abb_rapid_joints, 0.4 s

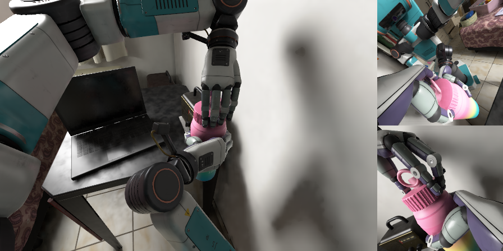R joints 30 -11 -68 117 -58 -104 125, 451 143 882, 81 45 -38, 49 -87 0, 80, tips 16 5 123, 20 104 116, 4 98 123, -13 100 120, -28 102 98. L joints 117 41 -97 94 140 -103 -101, 445 139 966, -1 -1 -100, 94 35 -1, 70, tips 16 -5 123, 21 -92 122, 4 -89 123, -12 -83 119, -28 -85 105. Torso joints 256. Camera 160 40 1171, 67 36 -64, 47 -88 0
T_ROB_R: MoveAbsJ [30.3,-11.0,-68.5,117.2,-57.6,-103.8,124.6], vmax, fine, tool0;
T_ROB_R: g_MoveTo 80.5;
T_ROB_R: Set_thumb [15.9,5.3,122.9];
T_ROB_R: Set_index [20.3,103.6,116.5];
T_ROB_R: Set_middle [3.6,98.0,123.1];
T_ROB_R: Set_ring [-13.5,100.1,120.2];
T_ROB_R: Set_little [-28.0,102.3,97.8];
T_ROB_L: MoveAbsJ [116.7,40.8,-96.8,94.1,140.4,-102.8,-101.3], vmax, fine, tool0;
T_ROB_L: g_MoveTo 70.5;
T_ROB_L: Set_thumb [16.1,-4.8,123.1];
T_ROB_L: Set_index [21.2,-91.7,122.3];
T_ROB_L: Set_middle [4.0,-88.9,123.0];
T_ROB_L: Set_ring [-12.5,-82.8,119.4];
T_ROB_L: Set_little [-28.1,-85.0,105.3];
Set_torso [256.4];

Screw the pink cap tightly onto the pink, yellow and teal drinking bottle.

T_ROB_R: MoveAbsJ [30.3,-10.9,-68.5,117.6,-57.4,-103.7,124.6], vmax, fine, tool0;
T_ROB_R: g_MoveTo 65.3;
T_ROB_R: Set_thumb [16.1,43.8,114.3];
T_ROB_R: Set_index [20.8,99.0,117.7];
T_ROB_R: Set_middle [4.3,77.4,123.0];
T_ROB_R: Set_ring [-13.0,91.1,122.1];
T_ROB_L: MoveAbsJ [115.8,36.6,-95.7,92.7,137.7,-111.4,-114.5], vmax, fine, tool0;
T_ROB_L: g_MoveTo 55.0;
T_ROB_L: Set_thumb [13.7,-47.7,111.6];
T_ROB_L: Set_index [20.0,-67.7,123.3];
T_ROB_L: Set_middle [4.8,-73.4,121.0];
T_ROB_L: Set_ring [-12.4,-84.6,119.5];
